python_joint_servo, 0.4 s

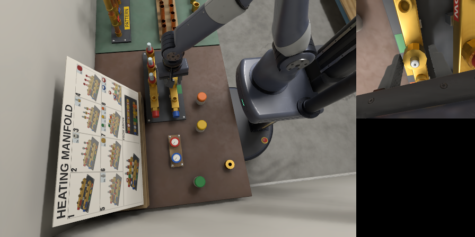R joints 4 38 100 0 42 -99, 461 -27 85, -1 0 -100, 100 9 -1, 44. Torso joints 519. Base. Camera 507 369 801, -6 -31 -95, -99 12 3
arm.servo_j([0.065, 0.666, 1.746, -0.007, 0.736, -1.724])
arm.gripper.move(0.044)
torso.move(0.519)
base.move(0.000, 0.000, 0.000)

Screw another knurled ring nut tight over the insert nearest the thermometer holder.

arm.servo_j([0.063, 0.665, 1.748, -0.008, 0.732, -1.813])
arm.gripper.move(0.026)
